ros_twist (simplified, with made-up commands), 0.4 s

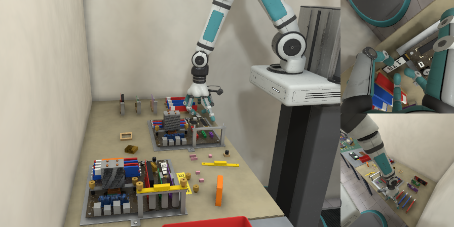R 399 -104 817, 0 2 -100, 100 -1 0, 32, tips 0 -24 133, 112 -37 129, 14 20 133, -14 19 133, -112 -37 130. Base. Camera 760 1122 1332, -17 -91 -38, -98 18 1

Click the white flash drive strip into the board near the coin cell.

twist: {linear: {x: 0.001, y: -0.001, z: -0.035}, angular: {x: 0.02, y: 0.00, z: -0.01}}
gripper: {position: 0.032}
thumb: {thumb_x: 0.000, thumb_y: 0.000, thumb_z: 0.000}
index: {index_x: 0.000, index_y: 0.000, index_z: 0.000}
middle: {middle_x: 0.000, middle_y: 0.000, middle_z: 0.000}
ring: {ring_x: 0.000, ring_y: 0.000, ring_z: 0.000}
little: {little_x: 0.000, little_y: 0.000, little_z: 0.000}
cmd_vel: {linear: {x: 0.000, y: 0.000}, angular: {z: 0.000}}
